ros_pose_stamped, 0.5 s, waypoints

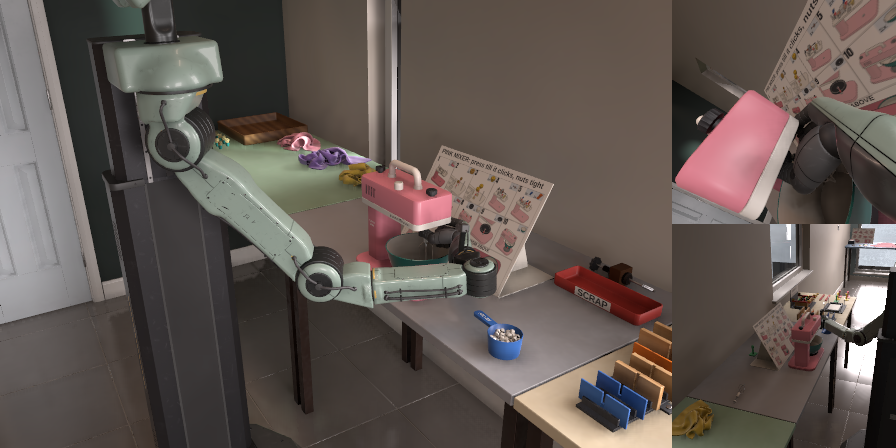R 149 563 954, -95 -32 4, -32 95 -3, 0, tips 21 45 129, 26 63 132, 8 54 77, -14 51 68. Base. Camera 1275 -300 1549, -81 44 -39, 49 87 -3
pose: {position: {x: 0.1487, y: 0.5625, z: 0.9542}, orientation: {x: 0.100, y: -0.684, z: 0.126, w: 0.711}}
gripper: {position: 0.0000}
thumb: {thumb_x: 0.0209, thumb_y: 0.0449, thumb_z: 0.1289}
index: {index_x: 0.0258, index_y: 0.0629, index_z: 0.1316}
middle: {middle_x: 0.0081, middle_y: 0.0536, middle_z: 0.0768}
ring: {ring_x: -0.0136, ring_y: 0.0515, ring_z: 0.0682}
base: {forward: 0.0000, left: 0.0000, turn_left: 0.000}

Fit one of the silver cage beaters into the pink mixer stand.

pose: {position: {x: 0.1491, y: 0.5608, z: 0.9605}, orientation: {x: 0.100, y: -0.675, z: 0.126, w: 0.720}}
gripper: {position: 0.0003}
thumb: {thumb_x: 0.0236, thumb_y: 0.0522, thumb_z: 0.1257}
index: {index_x: 0.0269, index_y: 0.0552, index_z: 0.1265}
middle: {middle_x: 0.0081, middle_y: 0.0546, middle_z: 0.0758}
ring: {ring_x: -0.0136, ring_y: 0.0515, ring_z: 0.0672}
base: {forward: 0.0002, left: 0.0000, turn_left: 0.000}
